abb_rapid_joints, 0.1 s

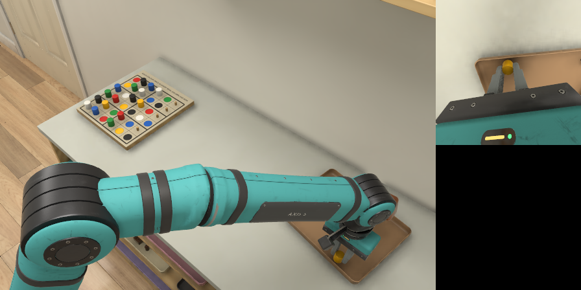R joints 10 21 93 0 66 -28, 825 -135 35, 0 0 -100, -31 95 0, 20. Camera 364 -394 886, 31 61 -73, 89 -45 0
MoveAbsJ [10.0,20.6,92.9,-0.1,66.3,-28.0], vmax, fine, tool0;
g_MoveTo 20.4;

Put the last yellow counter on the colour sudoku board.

MoveAbsJ [7.4,18.3,92.0,-0.1,69.6,-27.4], vmax, fine, tool0;
g_MoveTo 11.7;
